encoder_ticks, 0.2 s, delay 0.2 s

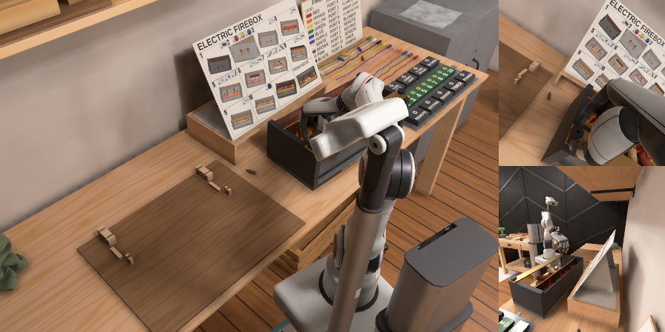R joints 39 -18 124 19 63 -80, 450 -158 198, 2 4 -100, 99 14 2, 18, tips 19 40 177, 23 94 178, 9 64 99, -14 58 89, -31 57 80. Torso joints 411. Base. Camera -437 662 1199, 61 -40 -68, -54 -84 0
2492,1839,3460,2268,2760,1139,18,19,40,177,23,94,178,9,64,99,-14,58,89,-31,57,80,411,0,0,2048

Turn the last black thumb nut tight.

2492,1839,3460,2268,2760,1139,1,2,52,176,41,82,178,9,64,99,-14,58,89,-30,57,80,411,0,0,2048
